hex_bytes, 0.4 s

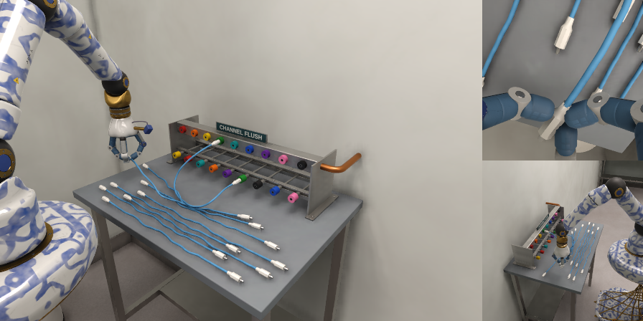R -364 430 965, 0 100 1, -73 1 -68, 8, tips 0 -16 132, 8 6 130, -8 7 130. Base. Camera 511, 0 41 91, 100 0 0

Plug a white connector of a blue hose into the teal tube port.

90172F5AD81D802B9BFFF8008008008008008007F37FD811800800800
